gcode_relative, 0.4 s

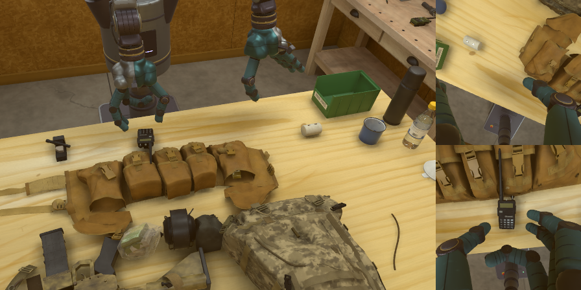R 735 -98 113, 21 1 -98, -14 -99 -5, 94, tips 0 -63 232, 37 60 235, 0 60 234, -37 -34 165. L 811 349 227, 21 9 -97, 44 -90 1, 190, tips 0 54 232, 37 -171 200, 0 -164 206, -37 -171 200. Camera 1791 -217 1036, -65 27 -71, 31 95 7

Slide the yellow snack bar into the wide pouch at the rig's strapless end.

T1 G91 G1 X-0.1 Y3.5 Z-5.3 A0.0 B0.0 C0.0 S93.8
T2 G91 G1 X-8.3 Y6.7 Z3.3 A0.0 B0.4 C-1.2 S189.5
